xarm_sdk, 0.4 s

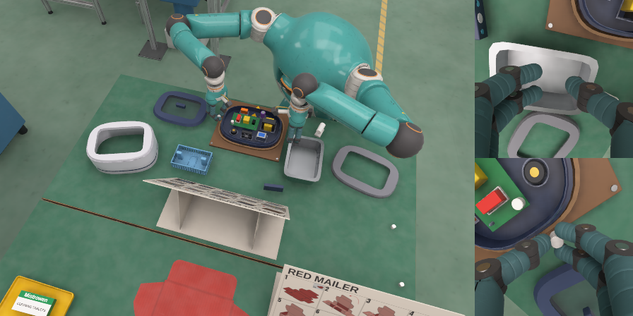R 432 -128 86, 0 6 -100, 100 -5 0, 2, tips 0 -11 145, 12 9 147, -12 7 147. L 356 160 172, -1 0 -100, -78 -62 1, 21, tips 0 19 146, 12 -19 146, -12 -18 146. Base. Camera 957 491 1100, -37 -36 -86, -71 71 0
right.set_servo_cartesian([432.0, -128.4, 85.7, -179.8, -3.7, 87.3])
right.set_gripper_position(11)
right.move_thumb(0.0, -10.6, 145.3)
right.move_index(11.5, 9.0, 146.7)
right.move_middle(-11.5, 7.4, 147.2)
left.set_servo_cartesian([356.0, 160.2, 171.7, 179.7, 0.3, -51.5])
left.set_gripper_position(140)
left.move_thumb(0.0, 19.5, 145.6)
left.move_index(11.5, -18.7, 146.5)
left.move_middle(-11.5, -18.1, 146.2)
base.move(0.0, 0.0, 0.0)

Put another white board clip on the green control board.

right.set_servo_cartesian([425.1, -118.9, 84.5, -179.8, -3.7, 87.3])
right.set_gripper_position(0)
right.move_thumb(0.0, -6.3, 143.6)
right.move_index(11.5, 6.7, 145.4)
right.move_middle(-11.5, 3.7, 145.9)
left.set_servo_cartesian([357.5, 171.1, 169.7, 179.7, 0.3, -49.5])
left.move_index(11.5, -18.8, 146.4)
left.move_middle(-11.5, -18.2, 146.2)
base.move(0.1, -0.3, 0.0)
